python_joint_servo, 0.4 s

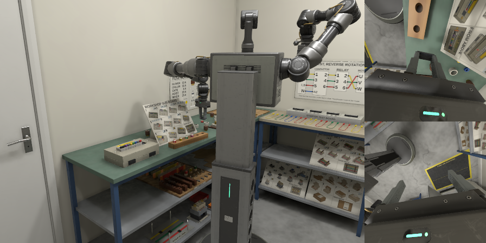R joints -30 146 61 116 -77 47 101, 416 -259 532, 0 0 -100, 90 -44 0, 110. L joints 83 65 -103 123 -75 -13 127, 379 400 147, 0 0 -100, 33 94 0, 31. Torso joints 903. Base. Camera -1463 -401 635, 85 45 -25, 47 -88 -1
right.servo_j([-0.525, 2.552, 1.072, 2.025, -1.349, 0.816, 1.758])
right.gripper.move(0.110)
left.servo_j([1.443, 1.127, -1.801, 2.140, -1.301, -0.230, 2.221])
left.gripper.move(0.031)
torso.move(0.903)
base.move(0.000, 0.000, 0.000)

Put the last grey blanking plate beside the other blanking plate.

right.servo_j([-0.529, 2.555, 1.068, 2.019, -1.349, 0.815, 1.753])
left.servo_j([1.443, 1.124, -1.801, 2.133, -1.300, -0.228, 2.218])
left.gripper.move(0.000)
base.move(-0.094, -0.002, 0.038)
